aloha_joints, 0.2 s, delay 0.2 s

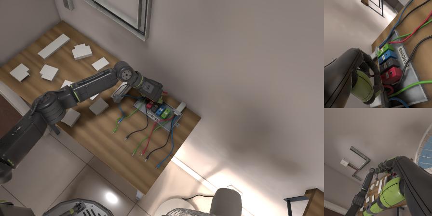R joints -6 69 39 139 -55 41 -109, 303 -170 385, -11 99 -1, 99 11 -1, 96, tips 15 -12 123, 21 106 124, 4 106 125, -13 107 122, -28 104 102. L joints 68 33 -53 47 93 -59 -72, 682 265 45, 33 2 -95, -42 90 -13, 0, tips 18 -39 104, 19 -52 105, 6 -45 64, -10 -42 57, -22 -42 52. Torso joints 400. Base. Camera 321 -88 1043, 33 27 -90, 80 -59 11
[1.183, 0.583, -0.920, 0.823, 1.624, -1.032, -1.251, 0.00, 0.018, -0.039, 0.104, 0.019, -0.052, 0.105, 0.006, -0.045, 0.064, -0.010, -0.042, 0.057, -0.022, -0.042, 0.052, -0.108, 1.204, 0.688, 2.425, -0.962, 0.711, -1.902, 1.00, 0.015, -0.012, 0.123, 0.021, 0.106, 0.124, 0.004, 0.106, 0.125, -0.013, 0.107, 0.122, -0.028, 0.104, 0.102, 0.400, 0.000, 0.000, 0.000]

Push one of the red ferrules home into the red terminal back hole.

[1.198, 0.623, -0.965, 0.898, 1.628, -1.030, -1.189, 0.11, 0.017, -0.028, 0.107, 0.017, -0.067, 0.108, 0.007, -0.043, 0.076, -0.010, -0.041, 0.062, -0.022, -0.040, 0.057, -0.110, 1.199, 0.697, 2.428, -0.962, 0.717, -1.899, 1.00, 0.015, -0.012, 0.123, 0.021, 0.106, 0.124, 0.004, 0.106, 0.125, -0.013, 0.107, 0.122, -0.028, 0.104, 0.102, 0.399, 0.000, 0.000, 0.000]
